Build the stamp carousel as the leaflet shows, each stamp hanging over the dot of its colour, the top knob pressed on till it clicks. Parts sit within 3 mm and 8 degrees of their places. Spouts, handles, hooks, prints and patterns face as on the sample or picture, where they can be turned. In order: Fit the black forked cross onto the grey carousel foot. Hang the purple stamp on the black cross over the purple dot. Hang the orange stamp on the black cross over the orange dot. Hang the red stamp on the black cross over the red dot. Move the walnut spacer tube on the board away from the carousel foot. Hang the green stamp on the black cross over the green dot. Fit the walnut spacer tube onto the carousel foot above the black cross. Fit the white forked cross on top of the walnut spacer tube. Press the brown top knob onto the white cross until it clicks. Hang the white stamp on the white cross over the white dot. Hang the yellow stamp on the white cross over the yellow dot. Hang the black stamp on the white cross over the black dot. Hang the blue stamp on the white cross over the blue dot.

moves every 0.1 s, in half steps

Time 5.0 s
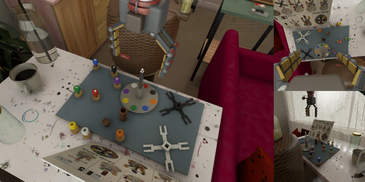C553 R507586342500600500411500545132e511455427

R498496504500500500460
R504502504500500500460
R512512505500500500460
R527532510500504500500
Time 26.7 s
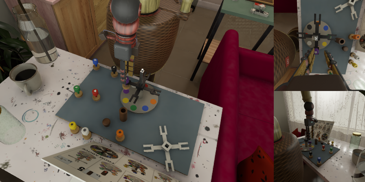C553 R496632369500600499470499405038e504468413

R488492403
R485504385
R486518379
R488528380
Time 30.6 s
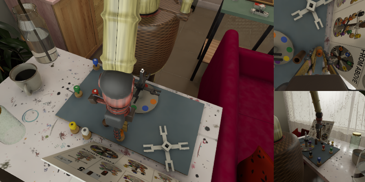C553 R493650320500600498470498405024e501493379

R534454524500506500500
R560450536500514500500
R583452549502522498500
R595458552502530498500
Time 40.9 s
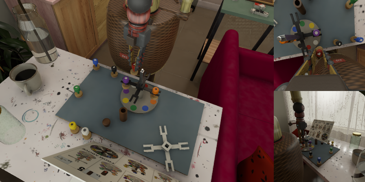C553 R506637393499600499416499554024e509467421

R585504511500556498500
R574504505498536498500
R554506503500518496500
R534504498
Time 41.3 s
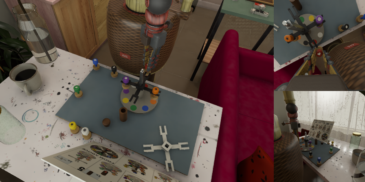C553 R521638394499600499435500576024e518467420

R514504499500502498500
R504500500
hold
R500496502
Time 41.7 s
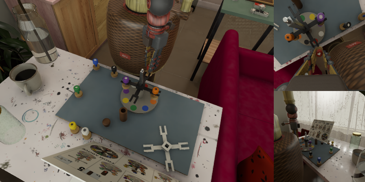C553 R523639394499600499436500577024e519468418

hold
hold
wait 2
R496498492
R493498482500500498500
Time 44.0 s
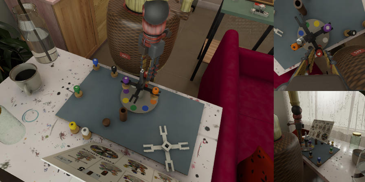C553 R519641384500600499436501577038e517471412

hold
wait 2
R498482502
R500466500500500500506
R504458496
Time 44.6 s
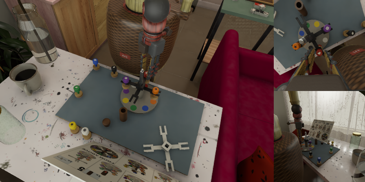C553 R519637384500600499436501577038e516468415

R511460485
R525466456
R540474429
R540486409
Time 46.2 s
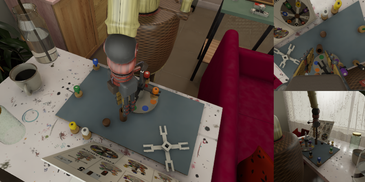C553 R495642342501600500436501577044e502481392

hold
hold
hold
R500506504
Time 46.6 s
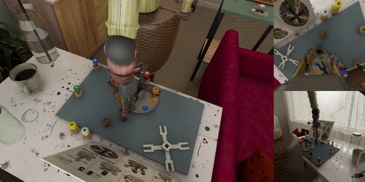C553 R495643341500600499436501577044e502482392

R502518504
R502530504
R500534502
R498528502
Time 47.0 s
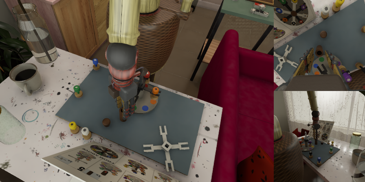C553 R495649341500600500436500577044e502486388

R498516502
hold
R500498504
R500498504500500500483
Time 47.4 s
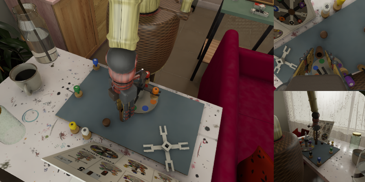C553 R495651342500600499436500577044e502487387

hold
R498496500
hold
hold
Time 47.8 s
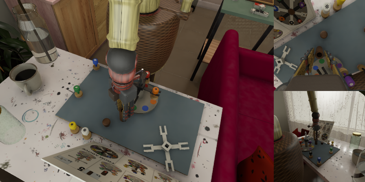C553 R495651341500600500436500577039e502487387

hold
hold
hold
R500496502500500500496
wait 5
R498486502
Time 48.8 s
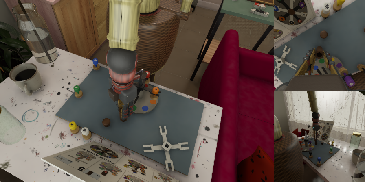C553 R495651341500600500436500577030e502487387

R498474500
R497470488
R498474472
R497486454
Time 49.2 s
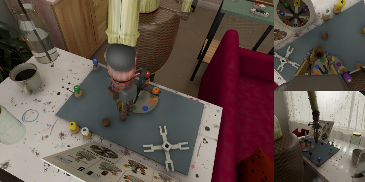C553 R495646339500600500436500577029e502485388

R499498446
R497506458498500500500
R499510480
R500504496
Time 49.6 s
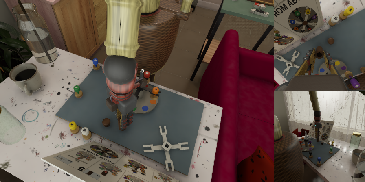C553 R495648330500600500436500577029e502489384

R500498502
hold
hold
hold
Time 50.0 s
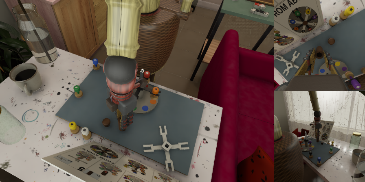C553 R495648330500600499436501577029e502489384

hold
hold
R498504502
R498512502
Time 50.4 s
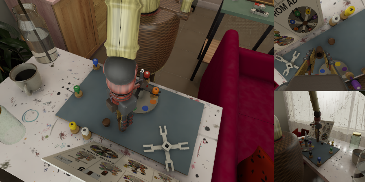C553 R495649329500600499436501577029e502489383

R500514502
R500510502
hold
hold
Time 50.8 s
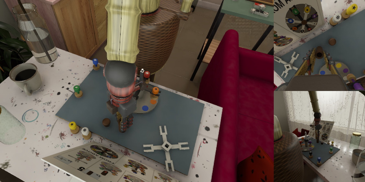C553 R495651329500600499436501577030e502491382

R498498502500500500514
hold
hold
hold
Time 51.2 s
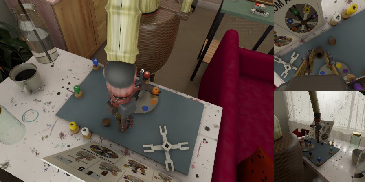C553 R495652329500600499436500577039e502491382

hold
hold
hold
R500496504
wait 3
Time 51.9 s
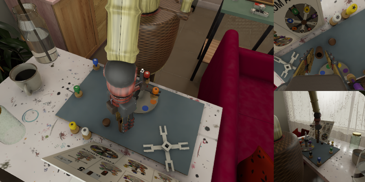C553 R495651329500600499436500577044e502491382

R500484502
R498470502500500500494
R496456502
R493454508
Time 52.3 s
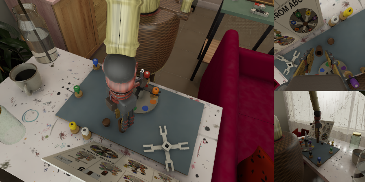C553 R495645330500600499436501577043e502488385

R479454519500502500500
R460462535500504500500
R433472552500508500500
R416484569500514500500
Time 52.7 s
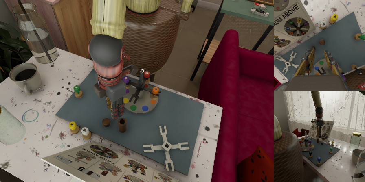C553 R484639337500600499439501579038e498481392

R407500580500518500500
R407512584502522500500
R407518584502524500500
R407516584500522502500
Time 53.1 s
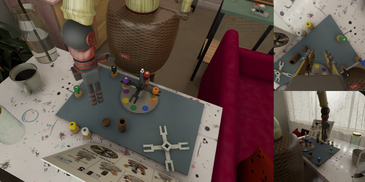C553 R464642354501600499452501588038e486480399

R409512580500520502500
R412506574502516502500
R426504559502510502500
R441506546
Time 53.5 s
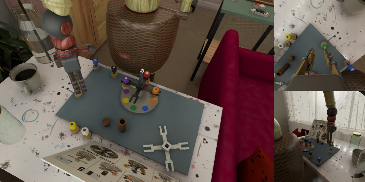C553 R447643367500600499461501592038e475480405

R462508530500502502500
R479508519
R493504508
hold
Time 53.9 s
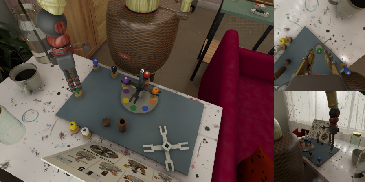C553 R443645370500600499462501592038e471482407

hold
hold
R500512502
R500526502
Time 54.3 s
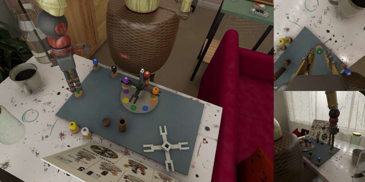C553 R443647370500600499462501592038e470482406

R500532502
R500524500
R500512502500500500500
R502502502
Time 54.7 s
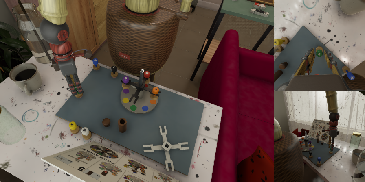C553 R443652370500600499462500592038e468486403

hold
R500496502500500500483
hold
hold
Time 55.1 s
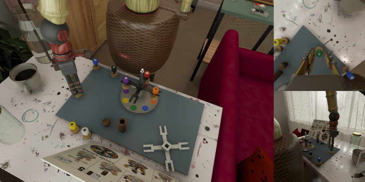C553 R443652370500600500461500592038e468486403

hold
hold
hold
hold
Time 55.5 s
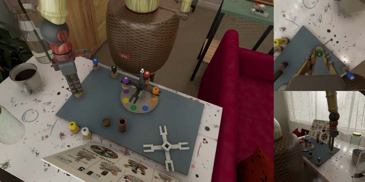C553 R443652370500600499462500592024e468486403

hold
hold
R502498502500500500496
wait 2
R500498502
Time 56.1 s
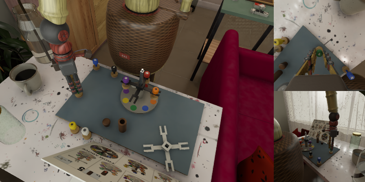C553 R443652370500600500461500592024e468486403

hold
hold
hold
R502488502
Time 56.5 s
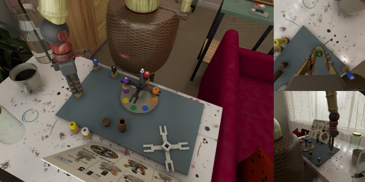C553 R443652370500600500462500592024e468486403

R504476500
R515464491500496500500
R535460484500490500500
R558456470500476500500
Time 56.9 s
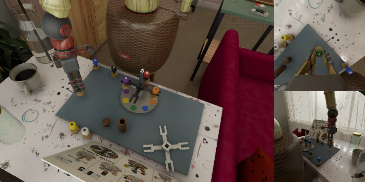C553 R448645368499600499457500590024e473482405

R576458459500460500500
R585462457500446498500
R588470458500436498500
R586476459500430498500
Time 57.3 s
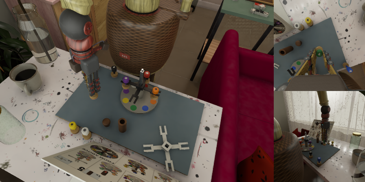C553 R465638359499600500425499566024e485477404

R584484459500428498500
R586490459500430498500
R586494459500432496500
R588498460500438498500
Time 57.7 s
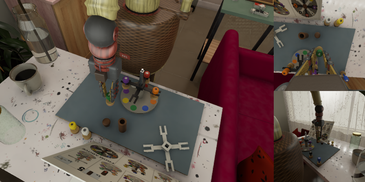C553 R484637350499600500403499522024e496476401

R586502460498448498500
R576504469498464498500
R563504478500478498500
R543502489500490498500
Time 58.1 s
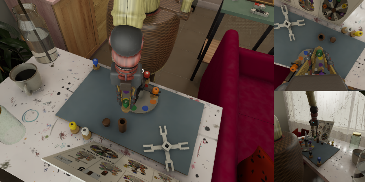C553 R499638344499600500400499499024e504478397

R526502498500496498500
R510502503
hold
hold
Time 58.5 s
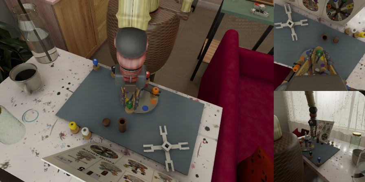C553 R501638344500600500400500498024e506478396

hold
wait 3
R505496512
R509496521498500500500
R514496531
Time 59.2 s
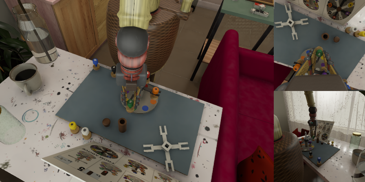C553 R502639346500600500400500498024e507478397

R516496535
R514498535
R512500529
R507504520
